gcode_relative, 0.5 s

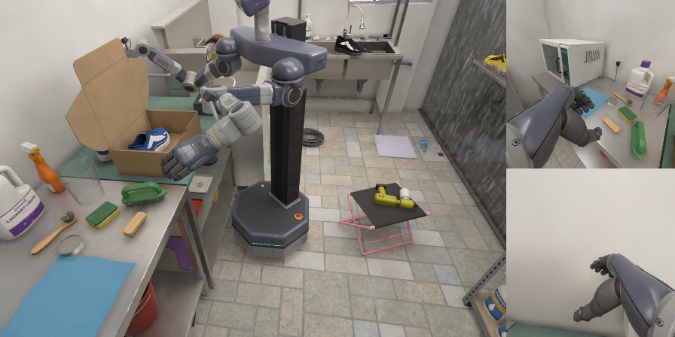R 615 -522 1165, 78 17 -60, 49 -76 43, 91, tips 15 -7 124, 21 100 125, 4 100 126, -13 100 121, -27 96 106. L 621 350 1142, 33 -60 -73, -94 -28 -20, 41, tips 15 -19 124, 21 -75 125, 4 -75 125, -12 -75 122, -27 -77 109. Base. Camera 789 981 1616, -43 -64 -64, -80 60 -5

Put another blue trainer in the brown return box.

T1 G91 G1 X34.0 Y50.3 Z-52.0 A8.8 B7.4 C15.8 S91.4
T2 G91 G1 X0.0 Y0.0 Z0.0 A0.0 B0.0 C0.0 S41.1
